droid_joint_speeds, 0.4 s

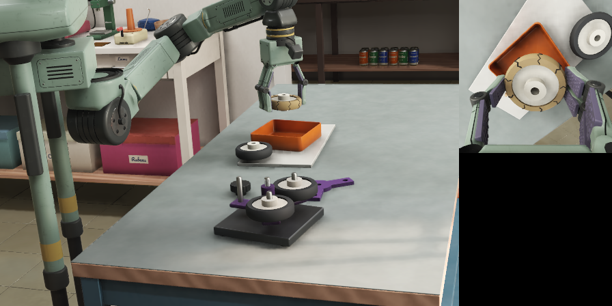R joints -61 108 66 106 64 106 19, 649 26 110, 0 0 -100, -95 -32 0, 81. Torso joints 554. Base. Camera 426 -1685 543, 5 95 -30, 99 -7 -7

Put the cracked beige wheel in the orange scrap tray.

[-0.07, -0.02, 0.09, 0.07, 0.05, -0.11, 0.20, 0.42, 0.002, 0.000, 0.000, 0.000]
